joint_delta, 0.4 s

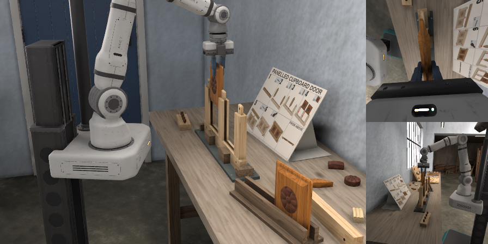R joints -35 10 106 0 65 -75, 429 263 308, 0 0 -100, 94 35 0, 22. Torso joints 499. Base. Camera 545 -1541 739, -13 93 -33, 99 13 -2

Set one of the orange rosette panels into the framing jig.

R501537557501406498478 B500500500
